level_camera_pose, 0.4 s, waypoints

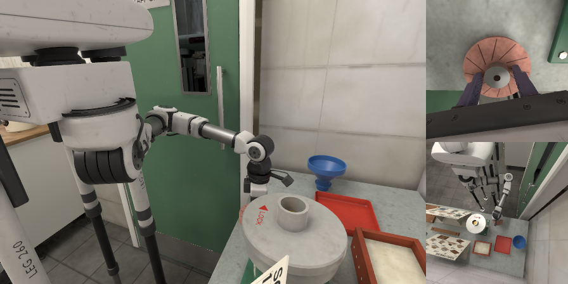R 120 479 560, 0 100 0, -18 0 -98, 54. Base. Camera 513, -2 38 93, 100 5 0
R530620390500600500482500402054 B500500500

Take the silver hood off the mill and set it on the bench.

R530619390500600499482499402064 B499500500
